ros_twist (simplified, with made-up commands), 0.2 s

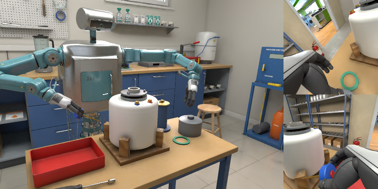R 386 -179 903, -11 69 -72, 98 20 4, 42, tips 17 17 124, 20 74 125, 4 76 125. L 525 402 908, -11 -19 -98, -87 50 0, 57, tips 15 -11 124, 21 -83 125, 4 -83 125. Base. Camera 1331 -402 1243, -82 51 -26, 52 86 3

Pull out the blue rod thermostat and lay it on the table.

right_twist: {linear: {x: -0.071, y: -0.051, z: -0.147}, angular: {x: 0.41, y: 0.04, z: -0.52}}
right_gripper: {position: 0.028}
right_thumb: {thumb_x: 0.000, thumb_y: 0.000, thumb_z: 0.000}
right_index: {index_x: 0.000, index_y: 0.000, index_z: 0.000}
right_middle: {middle_x: 0.000, middle_y: 0.000, middle_z: 0.000}
left_twist: {linear: {x: 0.038, y: -0.117, z: 0.116}, angular: {x: -0.36, y: 0.24, z: 0.00}}
left_gripper: {position: 0.057}
left_thumb: {thumb_x: 0.000, thumb_y: 0.000, thumb_z: 0.000}
left_index: {index_x: 0.000, index_y: 0.000, index_z: 0.000}
left_middle: {middle_x: 0.000, middle_y: 0.000, middle_z: 0.000}
cmd_vel: {linear: {x: 0.000, y: 0.000}, angular: {z: 0.00}}
